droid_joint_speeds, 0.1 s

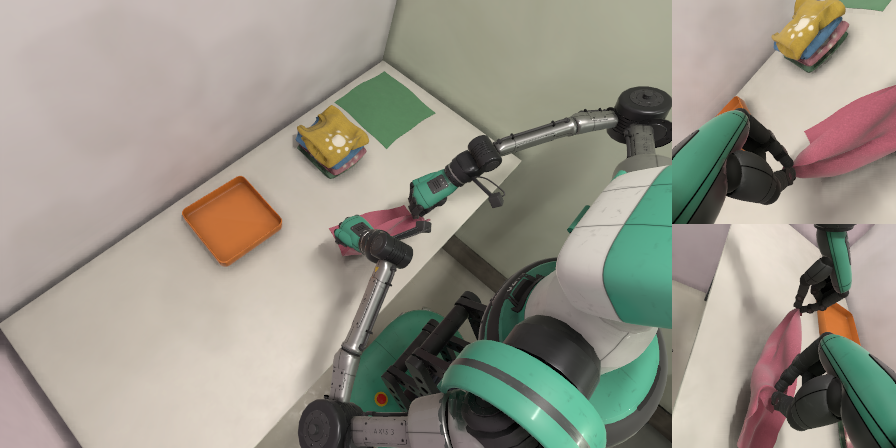R joints 89 74 -103 132 79 -40 -10, 358 -132 143, 4 -1 -100, 38 92 1, 0, tips 15 40 123, 17 54 124, 6 45 63, -10 43 56, -22 42 51. L joints 36 36 -54 126 19 -85 49, 418 42 129, 2 -1 -100, -96 26 -2, 0, tips 14 -42 123, 17 -54 124, 7 -45 63, -10 -43 56, -22 -42 51. Torso joints 278. Base. Camera 231 420 992, 26 -39 -88, -71 -69 10

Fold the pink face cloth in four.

[-0.08, 0.00, -0.02, 0.00, -0.14, 0.05, 0.29, 1.00, 0.000, 0.000, 0.000, 0.000, 0.000, 0.000, 0.000, 0.000, 0.000, 0.000, 0.000, 0.000, 0.000, 0.000, 0.000, 0.02, 0.01, 0.01, -0.07, 0.16, 0.08, -0.14, 1.00, 0.000, 0.000, 0.000, 0.000, 0.000, 0.000, 0.000, 0.000, 0.000, 0.000, 0.000, 0.000, 0.000, 0.000, 0.000, 0.000, 0.000, 0.000, 0.00]
